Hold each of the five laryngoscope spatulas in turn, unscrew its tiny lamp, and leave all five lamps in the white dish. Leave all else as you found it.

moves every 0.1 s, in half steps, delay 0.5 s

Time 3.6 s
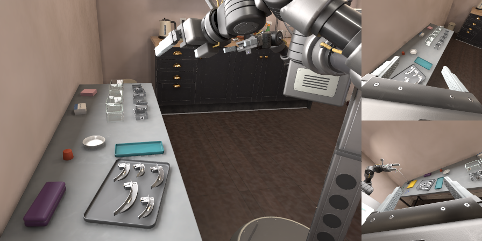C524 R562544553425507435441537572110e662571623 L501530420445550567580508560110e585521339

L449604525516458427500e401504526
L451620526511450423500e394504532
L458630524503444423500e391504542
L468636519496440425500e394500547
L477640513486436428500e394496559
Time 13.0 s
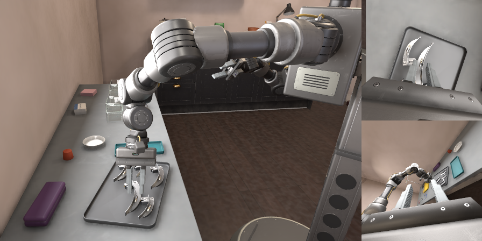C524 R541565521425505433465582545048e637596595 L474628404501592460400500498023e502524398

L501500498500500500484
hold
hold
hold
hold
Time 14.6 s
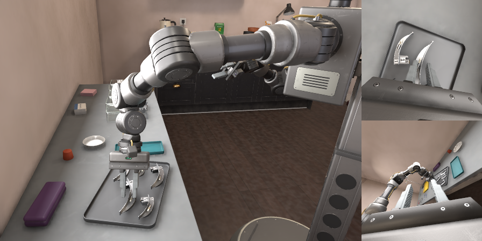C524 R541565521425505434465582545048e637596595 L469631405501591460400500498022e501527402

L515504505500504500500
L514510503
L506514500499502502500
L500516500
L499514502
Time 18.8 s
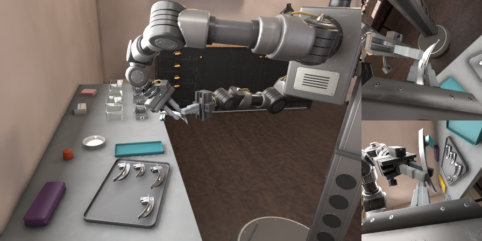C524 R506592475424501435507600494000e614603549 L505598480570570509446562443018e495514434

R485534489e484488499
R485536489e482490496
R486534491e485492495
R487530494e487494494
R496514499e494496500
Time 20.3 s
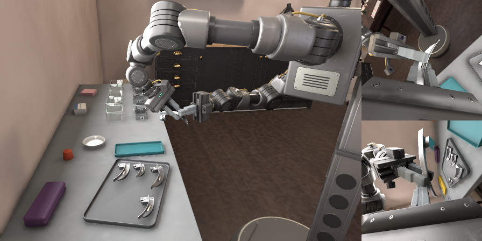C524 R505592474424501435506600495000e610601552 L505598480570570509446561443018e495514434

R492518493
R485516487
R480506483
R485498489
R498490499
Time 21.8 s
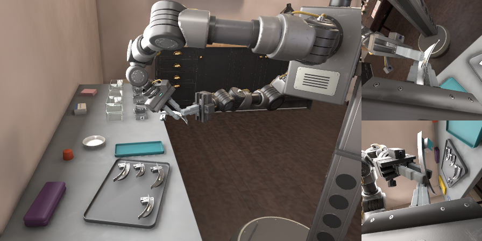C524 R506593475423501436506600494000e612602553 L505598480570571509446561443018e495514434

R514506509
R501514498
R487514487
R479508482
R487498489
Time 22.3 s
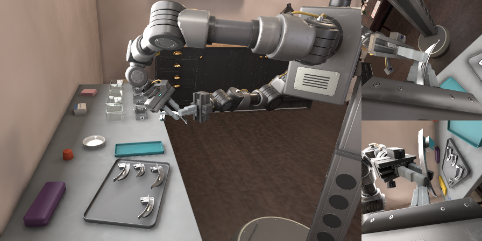C524 R505592474423501436506600494000e611601552 L505598480570570509446561443018e495514434

R500490500
R511488512
R518492516
R513506511
R501514498
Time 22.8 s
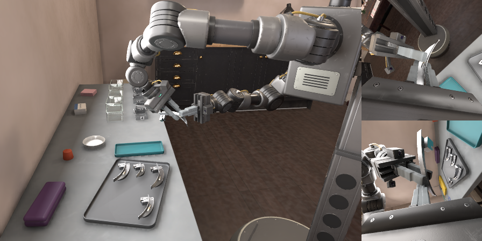C524 R504593474423500436505600494000e611601551 L504598480570571509445561443018e495514434

R487514487
R480508483
R487498489
R500490500
R511488510
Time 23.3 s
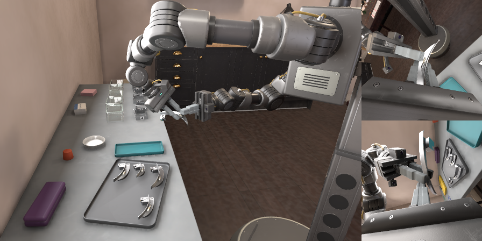C524 R507592476423501436506600494000e612601553 L505598480570570509446561443018e495514434

R518492516
R513506511
R500514500
R487514487
R479508482
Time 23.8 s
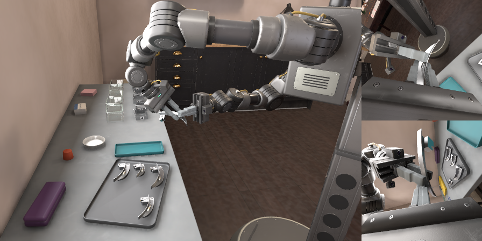C524 R504593473423501436506600495000e611601551 L504598480570571509446561443018e495514434

R487498489
R500490500
R513488511
R518492516
R513506511
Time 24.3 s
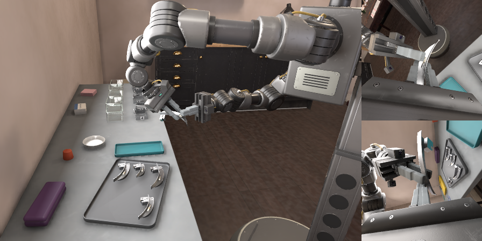C524 R506593475423500436505600494000e612601552 L504598480570571509445561443018e495514434

R500514500
R487514487
R479508482
R485498489
R500488500
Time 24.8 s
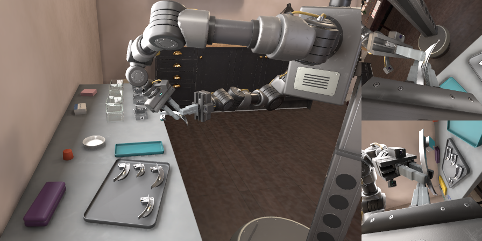C524 R506592475423501436506600494000e612601553 L505598480570570509446561443018e495514434

R513488511
R520492515
R513508511
R500514500
R491514491
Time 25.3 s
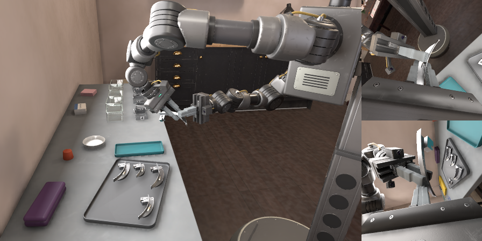C524 R504593473423501436506600494000e610601551 L504598480570571509445561443018e495514434

R488508485
R491506484
R495502484
R501496490
R507486498
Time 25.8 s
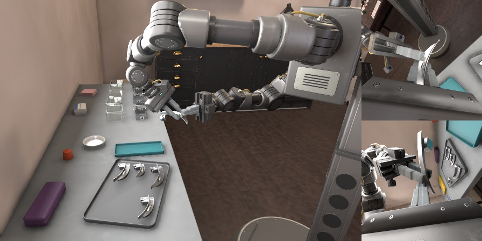C524 R506593475423501436506600494000e612602553 L505598480570571509446561443018e495514434

R525480515
R537482534
R533490532
hold
hold
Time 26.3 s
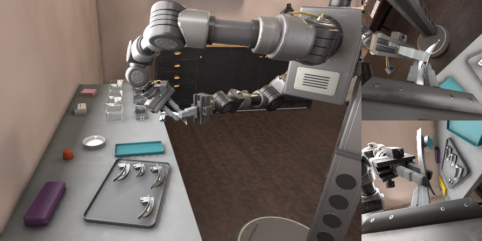C524 R505593473423501436506600494000e611601551 L505598480570571508445561443018e495514434

R499500497
hold
hold
hold
R502498501
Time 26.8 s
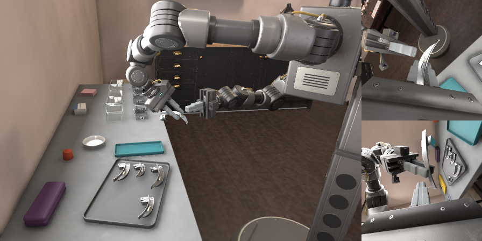C524 R511590478423501436506600494000e615603556 L505598480570570509446561443018e495514434

hold
hold
hold
R487506494
R477512488
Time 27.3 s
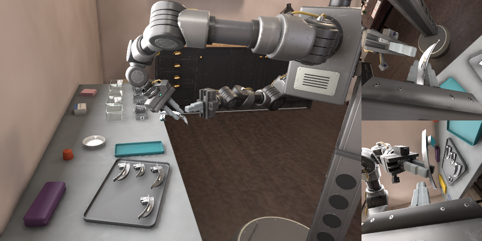C524 R511590477423501436506600494000e615603556 L505598480570570509446561443018e495514434

R477518486
R484522491
R489516490
R489508488
R492504485
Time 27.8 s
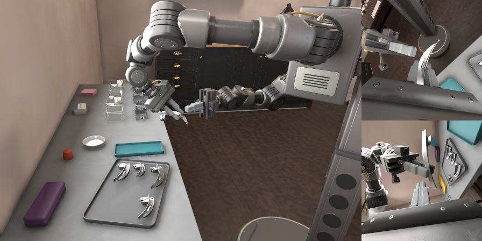C524 R510590477423501436506600494000e615602556 L505598480570570509446561443018e495514434

R493504483
R499496489
R507486498
R526480517
R539480536
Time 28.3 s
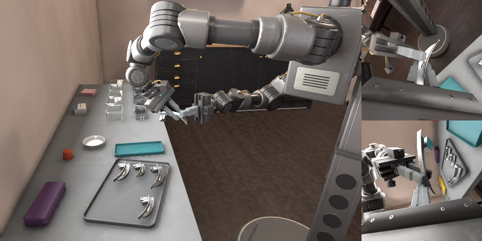C524 R505593474423500436505600494000e612601552 L505598480570571509445561443018e495514434

R533488532
hold
R502500501
hold
R500500500
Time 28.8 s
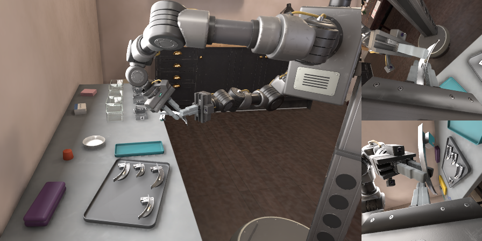C524 R506591473423501436506600495000e612601552 L505598480570570509446562443018e495514434

hold
L499498502499502502500
R506498506500498500500 L491502501498510506500
R511498510 L478506503495522509500
R515496518499498497500 L462508506491536516500
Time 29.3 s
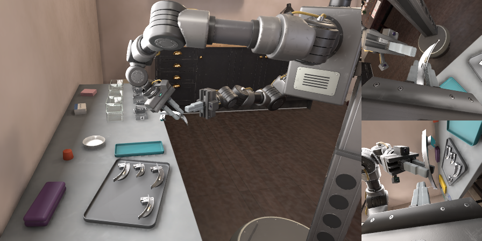C524 R510590477423501436506600495000e615603556 L505598480570570509446562443018e495514434

R518496521499496497500 L451508509489548521500
R518496521499496497500 L440510509489558526500
R516496516 L430514508490564528500
R510498508 L429516506494568530500
L429518504497570527500
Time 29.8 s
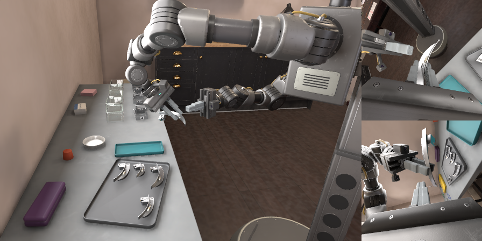C524 R511590478424501435506600495000e616603558 L503598480569572504440559446018e496513440

L427518503499568523500
L425520504500568519500
R500500500498500499500 L424522506501570517500
L422522506503572516500
L423524504506572513500
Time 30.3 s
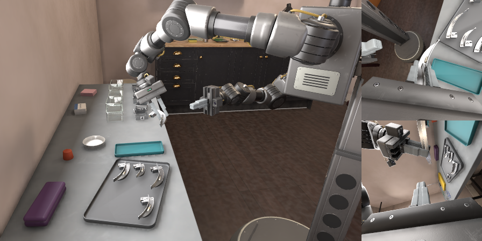C524 R515589483425502434508600494000e618603562 L486602482542585467409538484018e505514475

L423524504508570509500
L421526503508570507500e484504467
L420528505506572506500e480514460
L420530505505572504500e475526454
R500498500 L420530505506572502500e477526450
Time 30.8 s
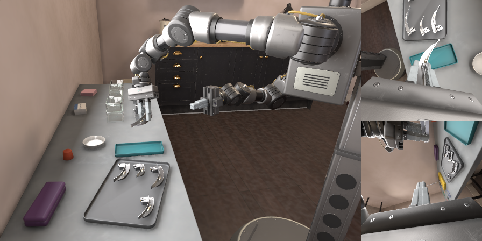C524 R515589483425502434508599493000e618603562 L468607483505589454411525539018e507517479

L419532502504572501500e479534449
L417534502504572501500e481540449
L419534502504570501500e483542456
L428530501502562501500e492538466
L442524502502550501500e494540479
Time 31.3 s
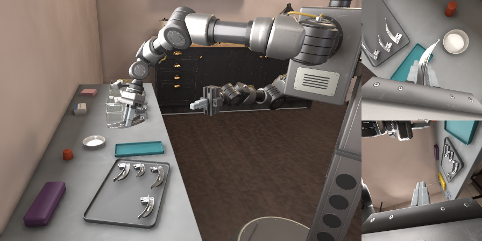C524 R515589482425502434508599493000e618603562 L450613484478590463444520581018e504519473

L457516502502536501500e501536485
L475508500501520503500e499518489
hold
L500500500500502500500
hold
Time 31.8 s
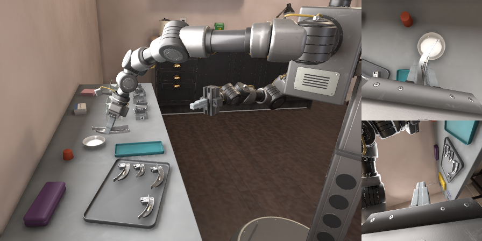C524 R515589482425502434508599493000e618603562 L431621485463591483498518598018e500529463

hold
hold
L504512501506498489500
L505522504511498480500
L505526504511498479500e532566549
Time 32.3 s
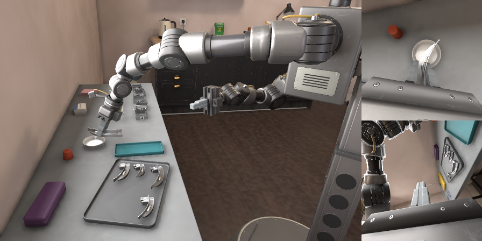C524 R515589482425502434508599493000e618603562 L425623485460591490515517597018e500533461

L506518508510498482500
L506510508517498487500e504520495
L503506505529496489500e480490458
L500504500535494491500
L500502500532494492500
